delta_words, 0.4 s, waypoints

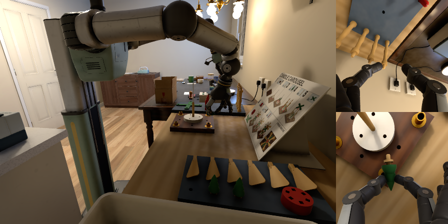R 210 274 784, -18 94 30, 91 5 41, 12, tips 0 -19 145, 23 91 138, 0 11 147, -23 90 138. L 359 131 1133, 39 92 9, -22 0 97, 34, tips 0 27 145, 23 -103 129, 0 -25 147, -23 -103 129. Base. Camera 371, -2 32 95, 100 5 0

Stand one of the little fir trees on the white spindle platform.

R left 14 up 16 near 17 tipnear 11 ccw 32 tipright 11 close 12t500504499i500496503m500495498r500497502 L left 1 up 1 open 1t500501500i500500500m500500500r500500500 B500500500
